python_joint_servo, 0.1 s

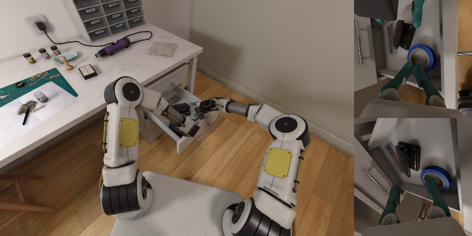R joints 23 69 56 85 140 -21 71, 583 47 143, 33 58 -75, -54 -53 -65, 55. L joints 22 51 50 123 61 -60 -128, 487 85 133, 64 24 -73, -61 -41 -68, 0. Torso joints 305. Camera 15 17 794, 59 14 -80, 23 -97 0
right.servo_j([0.404, 1.205, 0.976, 1.490, 2.446, -0.366, 1.245])
right.gripper.move(0.055)
left.servo_j([0.385, 0.886, 0.876, 2.151, 1.062, -1.040, -2.240])
left.gripper.move(0.000)
torso.move(0.305)

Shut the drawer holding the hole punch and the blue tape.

right.servo_j([0.394, 1.118, 0.965, 1.505, 2.453, -0.539, 1.252])
left.servo_j([0.330, 0.873, 0.975, 2.178, 1.363, -1.132, -2.263])
